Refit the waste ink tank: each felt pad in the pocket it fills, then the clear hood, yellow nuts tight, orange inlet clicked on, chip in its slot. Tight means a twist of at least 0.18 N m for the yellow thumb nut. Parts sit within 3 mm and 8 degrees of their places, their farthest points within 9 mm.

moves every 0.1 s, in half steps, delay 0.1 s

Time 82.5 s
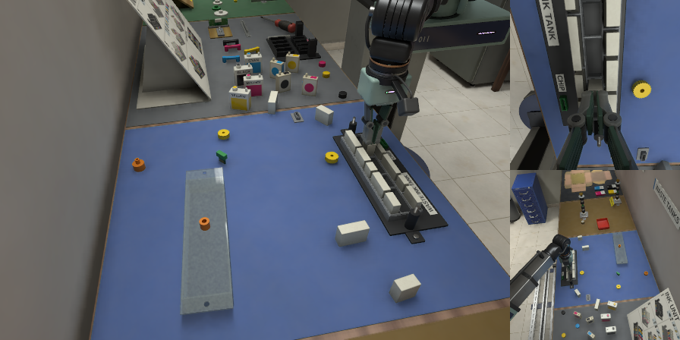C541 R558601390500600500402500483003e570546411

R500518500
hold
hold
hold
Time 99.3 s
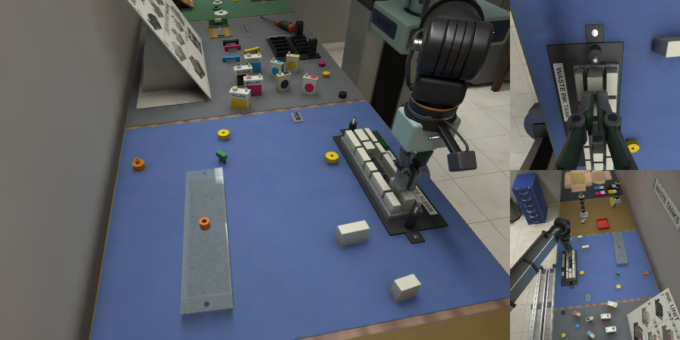C541 R564601356500600500402500482003e574545379

R500522500
R499520498
hold
hold
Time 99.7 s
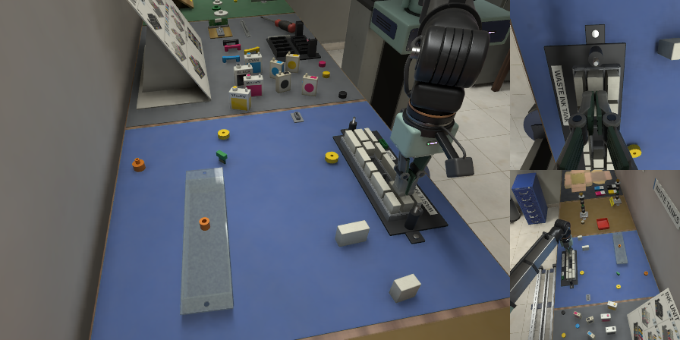C541 R564603356500600500402500482001e574548379

hold
R497506500500500500497
R498506501500500500507
hold
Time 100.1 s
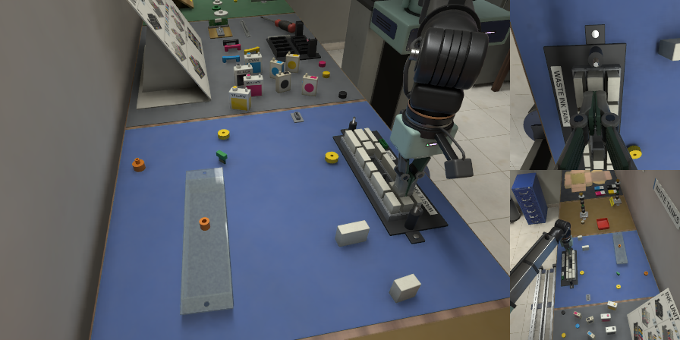C541 R564604356500600500402500482000e574548379

hold
R500504500501500502497
hold
hold
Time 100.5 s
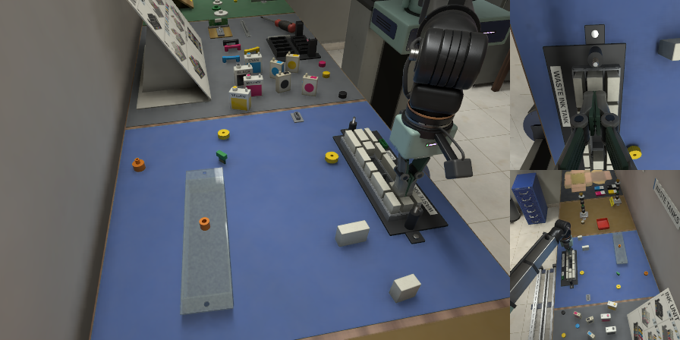C541 R564604356500600500402500482000e574548379

R500504500500500500500
hold
hold
hold
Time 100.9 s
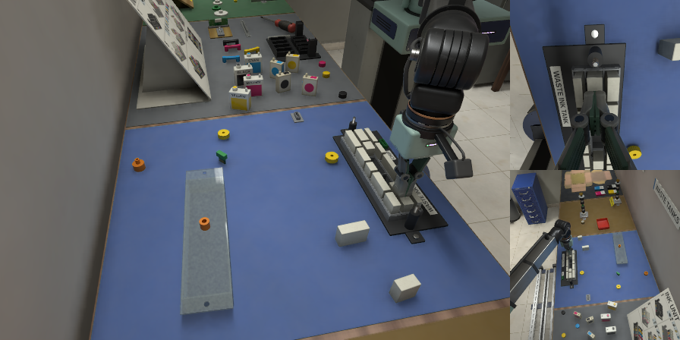C541 R564604356500600500402500482000e574548379

R498482494500504500528
R496464483500512500500
R489452457500536500500
R484456432500564500500
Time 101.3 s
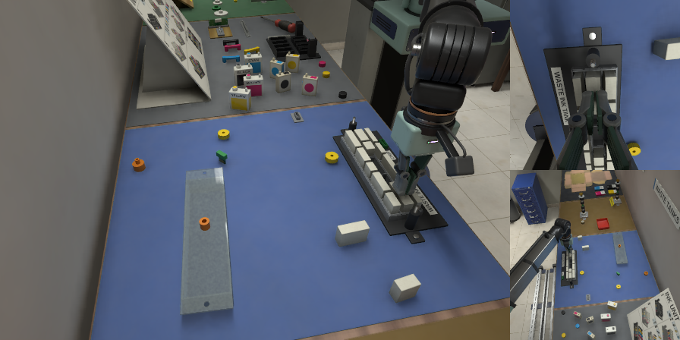C541 R564601355500600500401500486011e574547378

R477470412500586500500
R474482401500596500500
R473492397500600500500
R473498394500602500500
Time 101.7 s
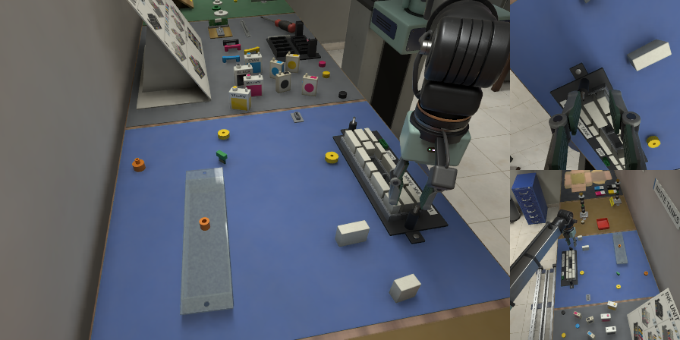C541 R561596341500600500405500530034e570541366

R473500394500602500500
R474502396500600500500
R477504404500592500500
R481506416498582501500
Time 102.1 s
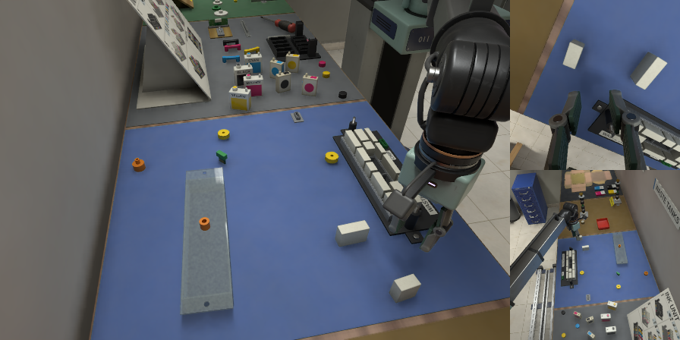C541 R556596325500600500435500576034e566541349

R485508436498564501500
R489510457498546501500
R493510477500526500500
hold
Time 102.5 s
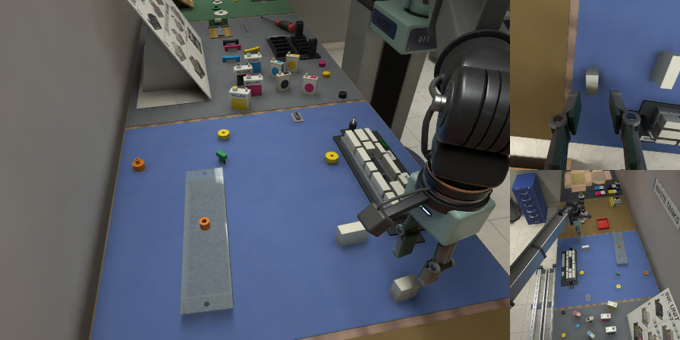C541 R554597315500600500465500594034e563542338

hold
hold
hold
R500512500500502500500
R501526502
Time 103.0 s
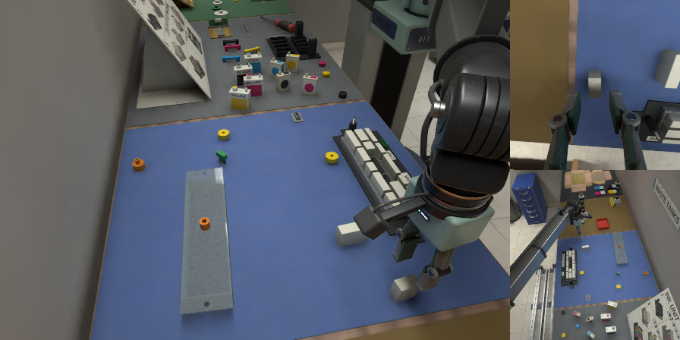C541 R554598314500600500468500595034e563543337

R503540500
R503546500
R500540500
R500528500500500500478
